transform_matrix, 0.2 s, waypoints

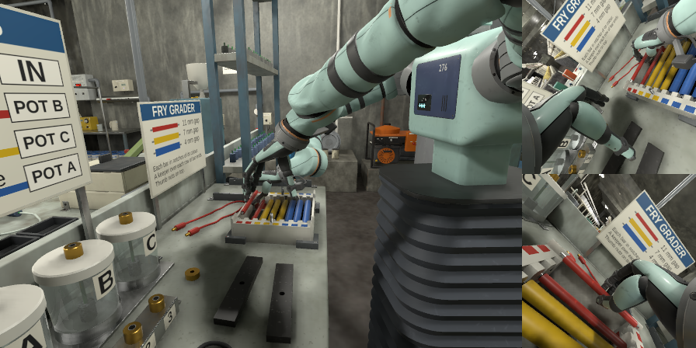R 539 -32 947, 46 -7 -88, 87 -15 47, 8, tips 13 28 104, 18 48 106, 4 49 105. L 472 186 1045, 0 0 -100, -88 48 0, 81, tips 13 10 103, 18 -89 104, 3 -90 105. Base. Camera 460 731 1229, 6 -96 -26, -100 -5 -4
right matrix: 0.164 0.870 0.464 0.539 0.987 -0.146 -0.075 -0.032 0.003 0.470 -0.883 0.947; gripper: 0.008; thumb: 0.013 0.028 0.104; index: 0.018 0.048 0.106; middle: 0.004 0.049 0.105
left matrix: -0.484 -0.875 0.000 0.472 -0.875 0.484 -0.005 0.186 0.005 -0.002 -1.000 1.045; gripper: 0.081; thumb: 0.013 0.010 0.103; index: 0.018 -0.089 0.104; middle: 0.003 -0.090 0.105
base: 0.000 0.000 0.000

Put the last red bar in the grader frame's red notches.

right matrix: 0.169 0.870 0.463 0.539 0.986 -0.151 -0.077 -0.032 0.003 0.469 -0.883 0.937; gripper: 0.000; thumb: 0.014 0.034 0.103; index: 0.018 0.044 0.105; middle: 0.004 0.048 0.104
left matrix: -0.484 -0.875 -0.001 0.472 -0.875 0.484 -0.004 0.186 0.004 -0.002 -1.000 1.045
